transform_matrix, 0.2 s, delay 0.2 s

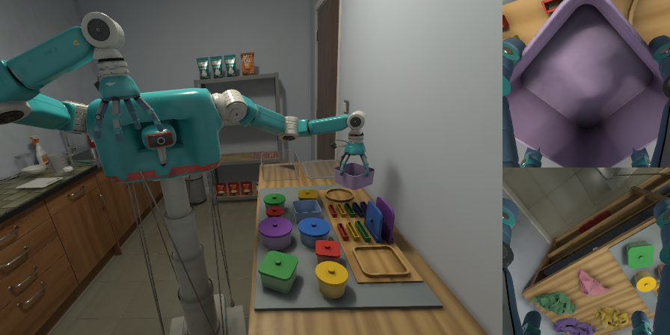R 355 0 1386, 0 0 -100, 0 100 0, 126, tips 0 -73 123, 72 0 123, 0 72 123, -72 0 123. L 54 771 1067, -1 -1 -100, -95 -30 1, 122, tips 0 68 124, 67 0 124, 0 -68 124, -69 0 123. Base. Camera 1001 215 1485, -93 11 -34, 15 99 -9
right matrix: -1.000 0.000 -0.001 0.355 0.000 1.000 -0.001 0.000 0.001 -0.001 -1.000 1.386; gripper: 0.126; thumb: 0.000 -0.073 0.123; index: 0.072 0.000 0.123; middle: 0.000 0.072 0.123; ring: -0.072 0.000 0.123
left matrix: 0.302 -0.953 -0.007 0.054 -0.953 -0.302 -0.008 0.771 0.006 0.009 -1.000 1.067; gripper: 0.122; thumb: 0.000 0.068 0.124; index: 0.067 0.000 0.124; middle: 0.000 -0.068 0.124; ring: -0.069 0.000 0.123
base: 0.000 0.000 0.000

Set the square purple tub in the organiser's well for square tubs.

left matrix: 0.145 -0.989 -0.003 0.151 -0.989 -0.145 -0.006 0.770 0.006 0.004 -1.000 1.081; gripper: 0.107; thumb: 0.000 0.055 0.127; index: 0.048 0.001 0.127; middle: -0.001 -0.046 0.127; ring: -0.048 0.001 0.127
